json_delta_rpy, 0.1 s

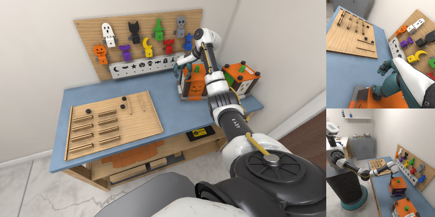R 563 -434 182, -1 0 -100, 66 75 0, 38, tips 22 18 125, 24 71 125, 6 71 125, -10 40 66, -21 38 54. Base. Head -29 49. Camera 76 -42 642, 55 -31 -77, -48 -88 2

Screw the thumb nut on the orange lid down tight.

{"arm": {"position": {"x": 4.1, "y": -5.4, "z": -0.2}, "grip": 0.35}}
